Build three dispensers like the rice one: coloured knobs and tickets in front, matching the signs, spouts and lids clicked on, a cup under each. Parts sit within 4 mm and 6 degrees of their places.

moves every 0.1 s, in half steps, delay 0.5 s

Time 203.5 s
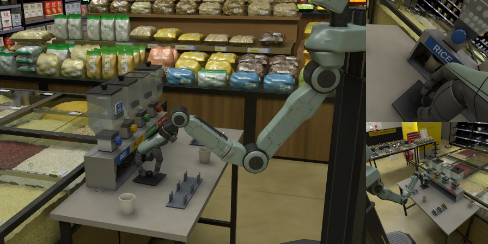C518 R466687661500600500401500512024t520534649i531577650m508577650r487548580e570674663

Rt503530488i498485495m499486494
R500492500m499486494r500500496
R500468502i497484495m499485494r500500497
R502440506500498502500r500500497
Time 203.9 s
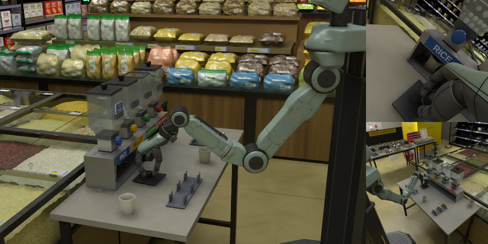C518 R466687661500600500401500512019t520536649i531574650m508574650r487548580e570674663

R506418518500498506500r500501497
R510408530500496508500
R514408542500496508500t502528489i498484494r500501497
R515412552500498508500
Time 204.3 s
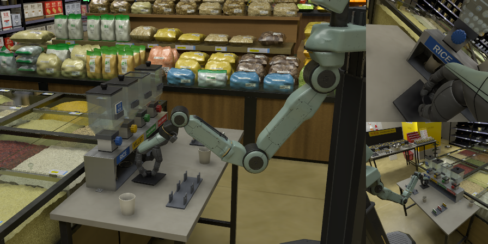C518 R466687661500600500401500512015t520540648i531574650m507574649r487548575e570674663

R517416556500496508500r500501497
R517418558500496510500
R515418560500498512500
R515418560500498512500r500502499
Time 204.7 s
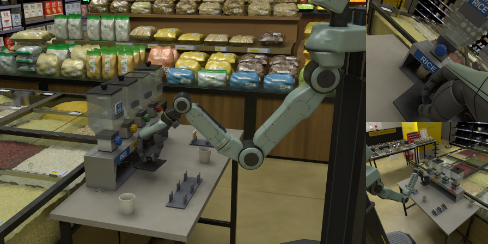C518 R467671665496600500401496510015t520539648i530574650m507574649r487549571e565670665

R515418558500496514500
R515418558498496516500
R515418558498496518500
R515418558500496518500
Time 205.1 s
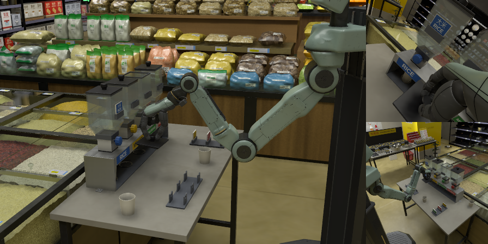C518 R470652677488599499401488508015t520539648i531573650m507574650r487550568e560665673

R517418556500496516500
R519418556500496516500
R519418556500496516500
R515416556500496512500
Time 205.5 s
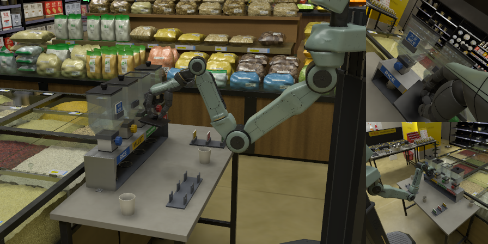C518 R473634690477597498403477505015t520539648i531573650m507574650r487552567e557659683

R507418558500498508500
R495420558500498504500
R473428560500500498500
R451442555500502490500
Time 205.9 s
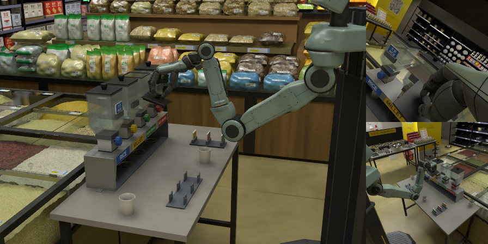C518 R476615703465594497406465502015t520539648i531573650m507574650r487552567e554652696

R440464541502502482500
R434480531502502480500
R434490525502504480500
R442498521504504478500
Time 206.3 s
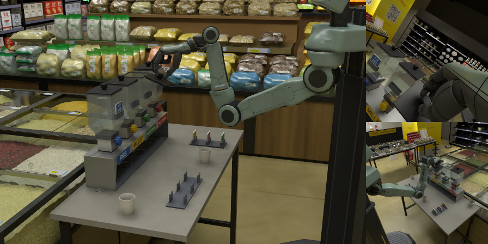C518 R477597715459591496409459500015t520539648i531573650m507574650r487552567e552639709

R448504517504504478500
R452506511504502480500
R460508510502502482500
R466508510502502482500
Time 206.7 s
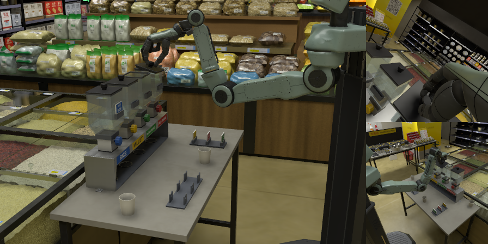C518 R465588725471595496404471501015t520539648i531573650m507574650r487552567e545619713

R468508510504502482500
R478506504504502488500
R490504500
hold
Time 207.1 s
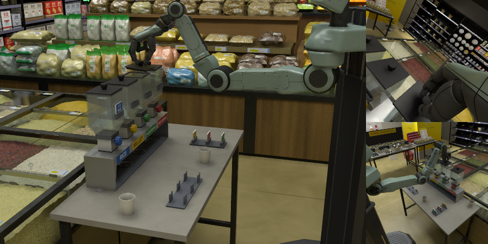C518 R454588730487599499401487502015t520539648i531573650m507574650r487552567e540602710

R500502500500500502500
hold
R500500498
R502504498502500506500
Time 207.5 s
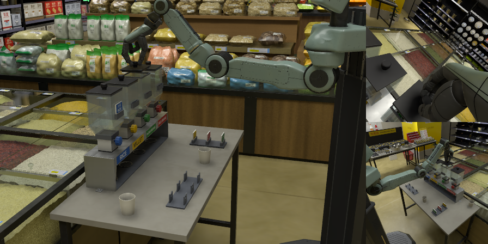C518 R449590732501600500400501503015t520539648i531573650m507574650r487552567e538588708

R508512496502500512500
R508518496500500510500
R504518498500500504500
R502514500
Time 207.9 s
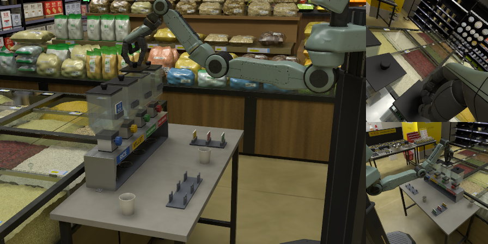C518 R448590732500600500400500503015t520539648i531573650m507574650r487552567e538588708

R500514500
R500516500t502527490i497484494m500485493
R500522500
R500526500
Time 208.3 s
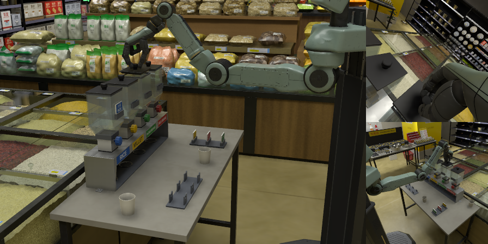C518 R449593731494600501400494503015t520539648i531573650m507574650r487552567e538597708

R500534500
R498542500t504529489i497486495m500486494
R496548500
R496548500
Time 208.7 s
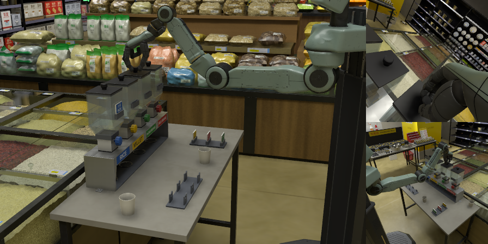C518 R449596731493600501400493503015t519539648i531573650m507574650r487552567e539601708

hold
R494536500
R494518500
R496502500
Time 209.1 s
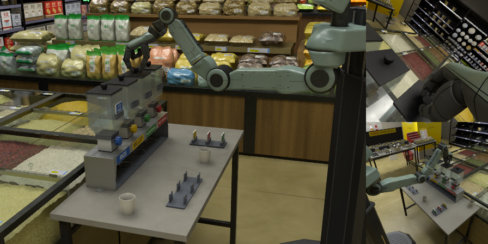C518 R450597731491600502400491504015t519540648i531573650m508575649r487552567e539603708

R498486500
R498482498
hold
hold
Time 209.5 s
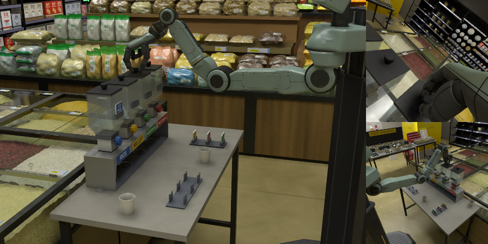C518 R450597731491600502400491503015t519541647i531574650m508575649r487552567e539604708

hold
hold
hold
R502502500t502526490i497487495m499486494
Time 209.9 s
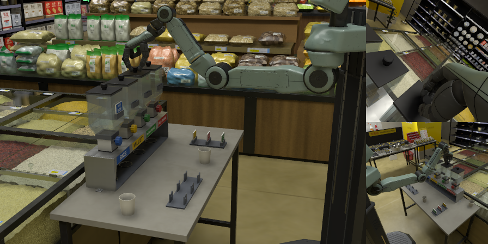C518 R449595732494600501400494503015t520540648i531574650m508575650r487552567e538600708

R502508500t501512497i499494499m500494498
R500510500t500499500i501500500m501500500
R500506500i500501500m500501500
Rm500501500
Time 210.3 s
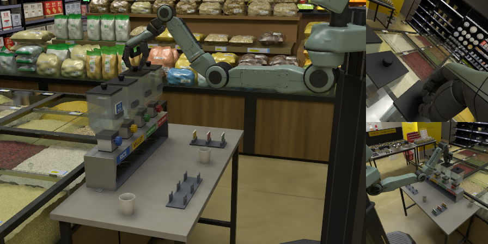C518 R449595731494600501400494503015t520540648i531574650m508575650r487552567e538599708

Rt500500499i499501500m500501500
Rt500499500i500502500m500502500
R500498498t500494500i500506500m500505500r500499502
R502480498t500489501i500509500m500509500r500498506
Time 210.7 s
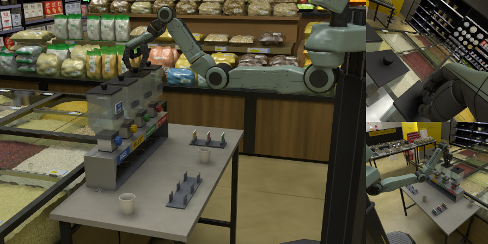C518 R449596732493600501400493503017t520539648i532574650m508575650r487552567e539601708

R502464500i499508500
R500470500m500504500r500499506
R500488500r500499506
Rr500499506
Rr500499504
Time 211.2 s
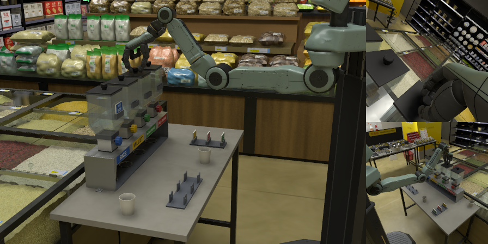C518 R449596731493600501400493503024t520536648i531578650m508579650r487552567e539601708

hold
Rt500496501i499506501m500495497
Rt500484502i497518502m499480484
Rt500471501i495529501m499469463
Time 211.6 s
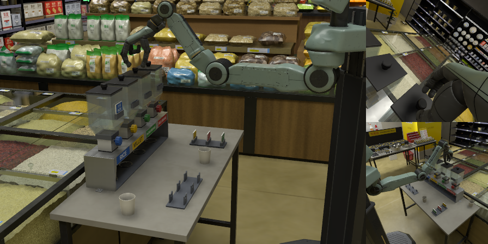C518 R449591731494600501400493503041t519526649i531586650m508586650r487550576e538596708

Rt500468498i493529498m500474454
Rt500477497i492519496m501489465
Rm501498479
Rm500499490
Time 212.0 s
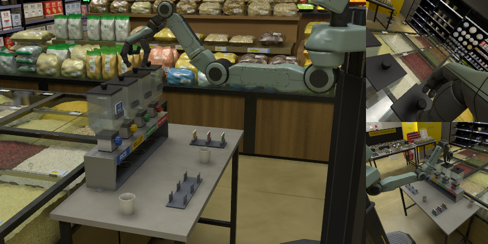C518 R449591731493600501400493503042t519525649i530588650m508585649r487549579e538596708

Rm500500494
R504498502502498500500t500503501i500499500
R522492514508490504500t500506501i500496501
R542486526516482508500t500509501i500493501
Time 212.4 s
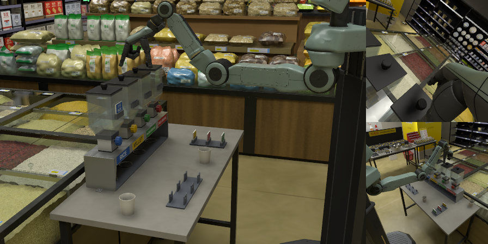C518 R449591731493600501400493503078t519490648i522622650m507552600r487549579e538596708

R556486537522478510500t500511500i500491501
R558492539524476512500t500511500i500490500
R560502539524474512500t500510500i500490500
R560510539524474512500i500490500
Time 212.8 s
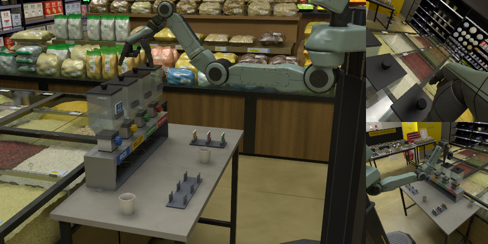C518 R449591732493600501400493503081t519488648i520624649m508553590r487549579e538596708

R564520537522474512500t500506500i500494500
R568528535522474512500t500501500i500498500
R570536531524474512500t500509500i500492500m500500499r500500499
R572542527526476512500t500501500i500498500m500499500r500500501
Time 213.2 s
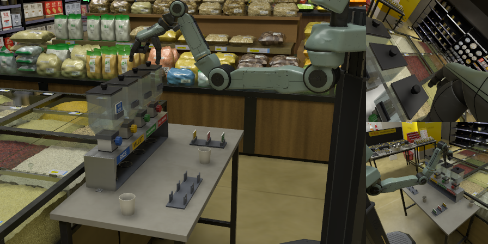C518 R460588739484598515402486486063t520501649i520613650m508553589r487549580e542605714

R578552521526476512500t500505500i500494500r500499500
R582562517524474510500t500498500i500502500m500500501r500500501
R584572511524476508500
R582576505522478508500
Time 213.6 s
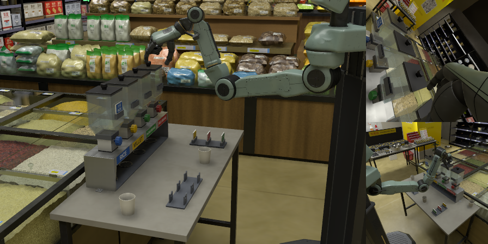C518 R473592748469591528409480464051t519508649i520604650m508553589r487549580e551618722

R580580499520478508500
R578582495520478508500
R574584493518478508500
R572586493518480508500
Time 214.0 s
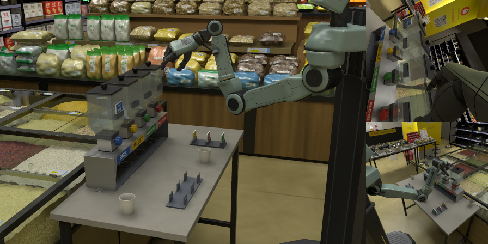C518 R489602754454580538420480444044t519513649i520599650m508552589r487548580e564637727

R572588493516480508500
R570590493516480508500
R568590495516480510500
R566592497514480510500
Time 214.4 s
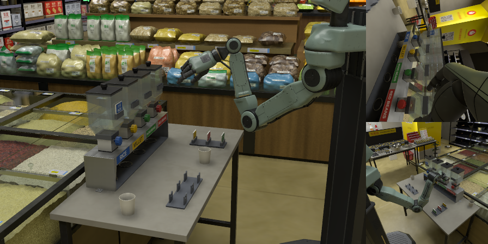C518 R506619754442569542431486429047t520511649i520601650m508552590r487548580e582657725

R566592499514480512500
R566592499514480514500
R564592501512482514500
R562590503512482514500
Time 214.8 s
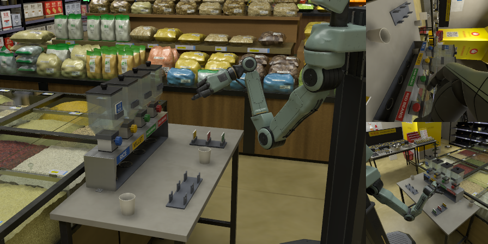C518 R521637753430559541444491418047t520511649i520601650m508553590r487548580e600674715

R554578503510482512500
R542560500508486508500
R524534500504494504500
hold
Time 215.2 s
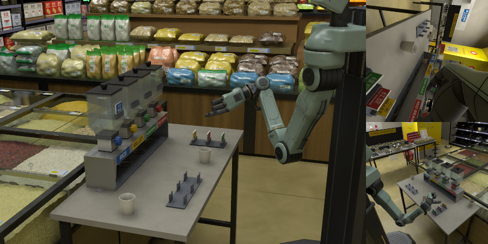C518 R536656752419546536458496409047t520511649i520601650m508553590r487548580e616685701

R500502500500500498500
R498500500
hold
hold
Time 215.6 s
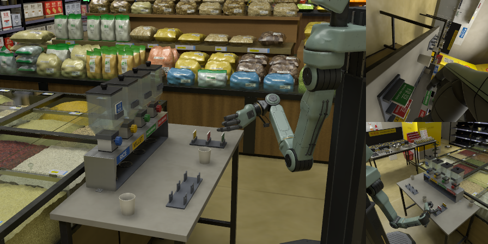C518 R547672752410534528470499405047t520511649i520601650m508553590r487548580e623689692

R500520502t500504500i500496500
R500538504500498498500t500505500i500495500
R500540502t500505500i500495500
R500530500t500505500i500495500
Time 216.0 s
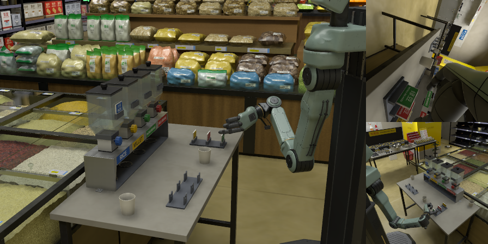C518 R548674752410534528470500404047t520511649i520601650m508553590r487548580e624689692

R500516500t500504500i500495500
R500506500t500504500i500495500
Rt500504500i500495500
Rt500504500i500495500
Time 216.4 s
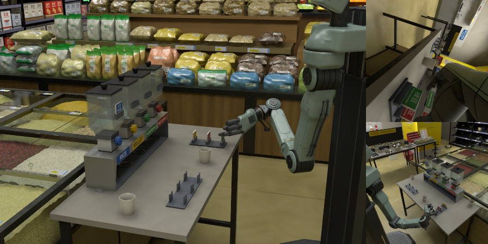C518 R548678752410534527471500404042t520514649i520598650m508553590r487548580e624689691

Rt500499500i499500500
Rt500504499i500496499m500500499r500500498
Rt501510499i501491499m500499496r500500496
Rt501513498i502488498
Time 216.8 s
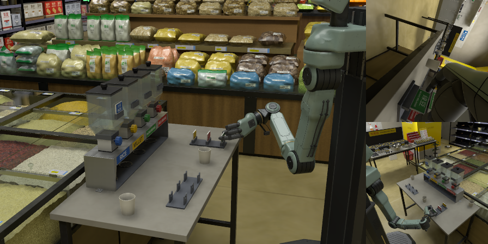C518 R548682752410535527471500404034t520519649i520592650m508552590r487548580e624690689

Rm500500496r500500496
R500494500t500513498i501487498m500500496r500500497
R500472500m500500496r500500497
R496448498m500500496r500500497
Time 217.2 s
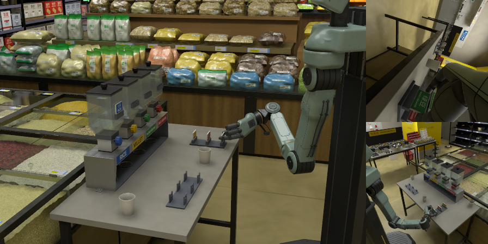C518 R548682752410535527471500404032t519520649i520590650m508552589r487549579e624690689

R476432492500500502500t501513498m501500496r500501497
R452424485502500506500
R432428479502500508500m500500497r500501497
R422438475502500506500
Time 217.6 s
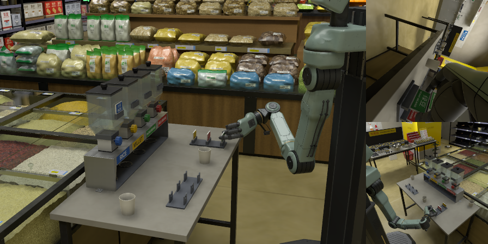C518 R548681752410535527471500404030t519521648i520589650m508552583r487549574e624690690

R420442475502500506500m500501498r500501498
R420442475502500508500
R420440475502500508500m500502499r500502499
R420440475502500506500
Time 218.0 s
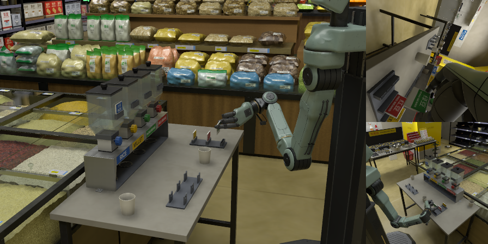C518 R541666750410533528471500404030t519522648i519589650m509552579r487550571e621688694

R420440475502500506500
R420440475502500506500
R420440475502500506500
R420442475502500506500
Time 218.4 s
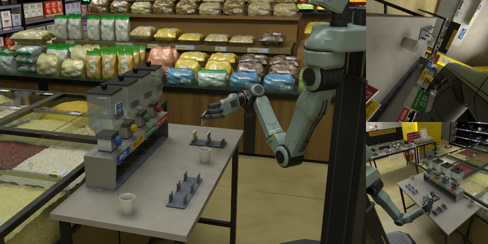C518 R523653745408529528471500404030t519522648i519589650m508553577r487551568e614686698

R420442477502500508500
R420442477
R420442475502500506500
R420442475502500506500
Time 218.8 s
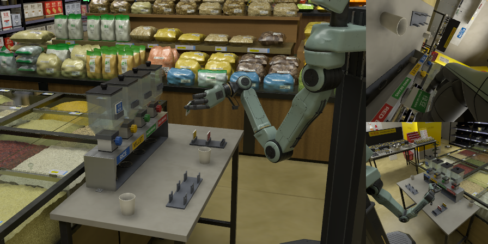C518 R505639739407525528471500404031t519522648i519589650m508554576r487552568e603681703

R420442475502500506500
R422444477502500506500
R432452481502500506500
R448462485
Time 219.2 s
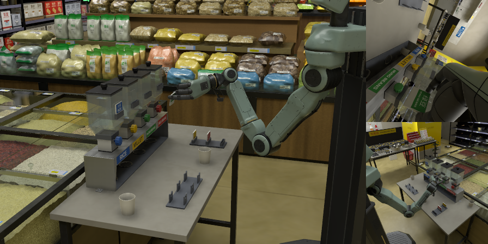C518 R488626733406521529471500404031t519522648i519589650m508554576r487552568e590675706

R472478492
hold
hold
R500502502500500502500
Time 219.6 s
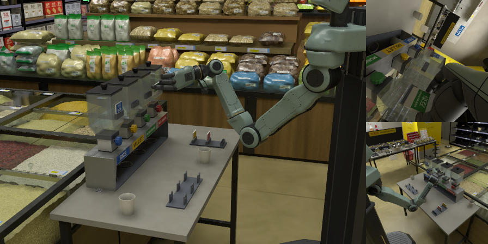C518 R470613728406517529471500404031t519522648i519589650m508554576r487552568e576666707

hold
R500500500
hold
R502504500500502498500
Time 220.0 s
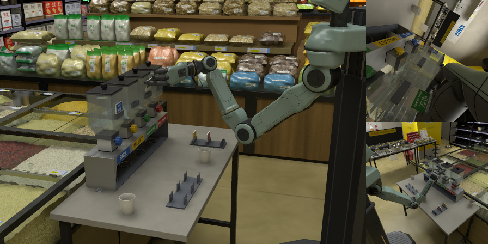C518 R465609726406516529471500404031t519522648i519589650m508554576r487552568e571662707

R500510500
R500514500500500498500
R500516500
R500514500498500498500
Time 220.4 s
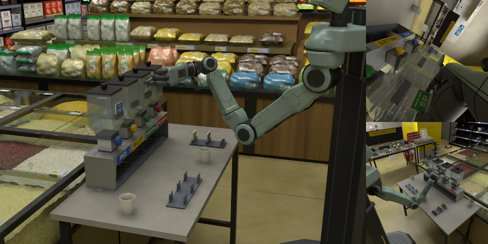C518 R465609726405515529471500404031t519522648i519589650m508554576r487552568e571662707

R498510500
R498508500500500498500
hold
R500502500
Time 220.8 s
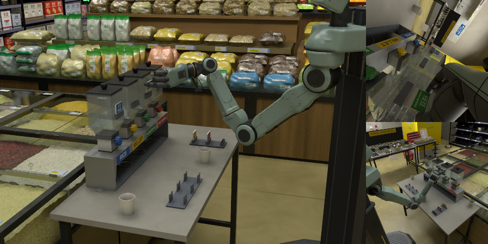C518 R465612727406516529470501405031t519522648i519589650m508554576r487552568e571663707

hold
hold
hold
hold
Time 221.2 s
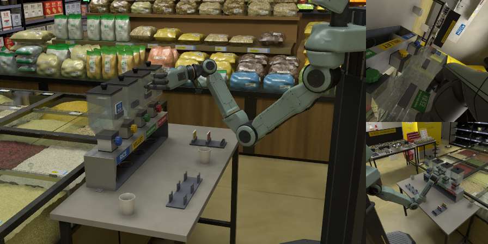C518 R465614727406518529470500405031t519522648i519589650m508554576r487552568e572663706

R500502500
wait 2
Rt501509499i502490499
Rt500503500i500497500
Rt500499500i500501500
hold
Rt500499500
Ri500501500
Rt500497500i500503500
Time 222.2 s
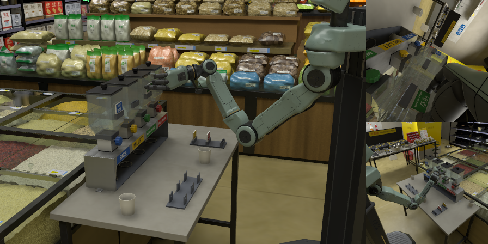C518 R465614727406518529470500404031t519522648i520590650m508554576r487552568e572664706

Rt501494500i500507500m500499504r500498503
Rt501491500i500509500m500500507r500499506
Rm500500507r500499506
Rm500500507r500499506
Rt500499500m500499506r500498505
R504498498m500499505r500498505
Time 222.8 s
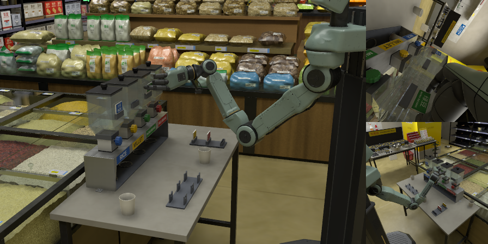C518 R465614727406518529470500405035t518519649i519593650m508554576r487552568e572664706

R524494492
R548494489
R566508495498500498500
R574528507498500496500
